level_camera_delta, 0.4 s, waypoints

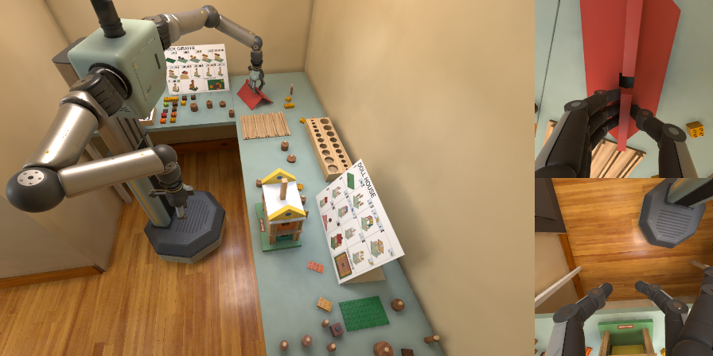R -302 846 520, -1 100 0, -16 0 99, 32, tips 0 -25 145, 23 103 129, 0 24 147, -23 102 129. L -48 947 1522, 0 100 0, 86 0 51, 11, tips 0 16 145, 23 -13 146, 0 -13 146, -23 -12 147. Base. Camera 1035, 2 78 63, 100 -2 0

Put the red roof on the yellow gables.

R500500500500500500501t500500500i500500500m500500499r500500500 L499470496500500500489t500470484i500517493m500517493r500515493 B500500500
